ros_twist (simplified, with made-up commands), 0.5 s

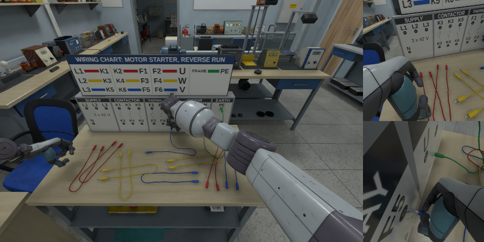R 926 61 872, 36 50 -79, 0 -85 -53, 0, tips 24 43 134, 27 70 137, 8 56 78. L 644 544 913, 5 -42 -91, -100 -9 -1, 13, tips 24 -35 133, 26 -82 136, 8 -54 93. Base. Head 0 38. Camera 161 0 1520, 79 0 -62, 0 -100 0

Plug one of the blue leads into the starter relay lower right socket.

right_twist: {linear: {x: 0.004, y: -0.010, z: 0.018}, angular: {x: 0.00, y: 0.00, z: 0.00}}
right_gripper: {position: 0.000}
right_thumb: {thumb_x: 0.000, thumb_y: 0.000, thumb_z: 0.000}
right_index: {index_x: 0.000, index_y: 0.000, index_z: 0.000}
right_middle: {middle_x: 0.000, middle_y: 0.000, middle_z: 0.000}
left_twist: {linear: {x: 0.000, y: 0.000, z: 0.000}, angular: {x: 0.00, y: 0.00, z: 0.00}}
left_gripper: {position: 0.013}
left_thumb: {thumb_x: 0.000, thumb_y: 0.000, thumb_z: 0.000}
left_index: {index_x: 0.000, index_y: 0.000, index_z: 0.000}
left_middle: {middle_x: 0.000, middle_y: 0.000, middle_z: 0.000}
cmd_vel: {linear: {x: 0.000, y: 0.000}, angular: {z: 0.000}}
head: {pan: 0.00, tilt: 0.00}
